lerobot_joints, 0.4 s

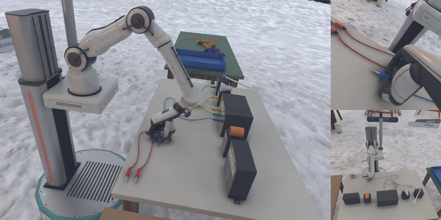R joints 4 50 96 -36 84 161, 488 -104 -3, 1 -17 -99, -100 -3 0, 4, tips 24 48 155, 26 86 157, 9 61 105, -14 57 94, -30 56 85. Torso joints 541. Base. Camera 567 -986 716, -6 86 -51, 99 12 8
{"j1.pos": 3.5, "j2.pos": 49.8, "j3.pos": 96.2, "j4.pos": -36.0, "j5.pos": 83.9, "j6.pos": 161.3, "grip.pos": 3, "thumb_x.pos": 24.5, "thumb_y.pos": 47.7, "thumb_z.pos": 154.5, "index_x.pos": 25.7, "index_y.pos": 85.5, "index_z.pos": 156.7, "middle_x.pos": 9.2, "middle_y.pos": 61.4, "middle_z.pos": 105.3, "ring_x.pos": -14.0, "ring_y.pos": 56.9, "ring_z.pos": 93.7, "little_x.pos": -30.3, "little_y.pos": 55.8, "little_z.pos": 84.7, "t1.pos": 541.5, "forward.pos": 0.0, "left.pos": 0.0, "turn_left.pos": 0.0}

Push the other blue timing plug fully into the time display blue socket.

{"j1.pos": 3.6, "j2.pos": 50.1, "j3.pos": 96.0, "j4.pos": -36.0, "j5.pos": 83.8, "j6.pos": 161.4, "grip.pos": 0, "thumb_x.pos": 25.0, "thumb_y.pos": 51.2, "thumb_z.pos": 153.5, "index_x.pos": 26.1, "index_y.pos": 80.6, "index_z.pos": 155.7, "middle_x.pos": 9.2, "middle_y.pos": 61.4, "middle_z.pos": 104.4, "ring_x.pos": -14.1, "ring_y.pos": 57.2, "ring_z.pos": 93.5, "little_x.pos": -30.2, "little_y.pos": 55.8, "little_z.pos": 83.8, "t1.pos": 541.3, "forward.pos": 0.0, "left.pos": 0.0, "turn_left.pos": 0.0}
